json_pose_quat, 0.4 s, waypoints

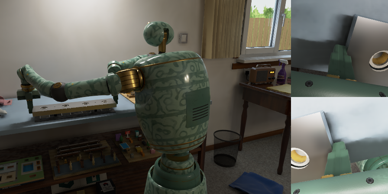R 446 79 51, -1 -2 -100, -34 -94 2, 0. L 605 531 53, 0 1 -100, -33 -94 -1, 0. Base. Camera -784 933 522, 72 -64 -28, -66 -75 1
{"right": {"position": [0.446, 0.079, 0.051], "rotation": [0.012, 0.985, -0.172, -0.005], "gripper": 0.000}, "left": {"position": [0.605, 0.531, 0.053], "rotation": [0.004, -0.986, 0.168, -0.001], "gripper": 0.000}, "base": [0.000, 0.000, 0.000]}

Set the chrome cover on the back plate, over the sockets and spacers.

{"right": {"position": [0.449, 0.085, 0.048], "rotation": [0.002, 0.985, -0.170, -0.001], "gripper": 0.001}, "left": {"position": [0.606, 0.523, 0.048], "rotation": [-0.006, -0.985, 0.172, -0.003]}}
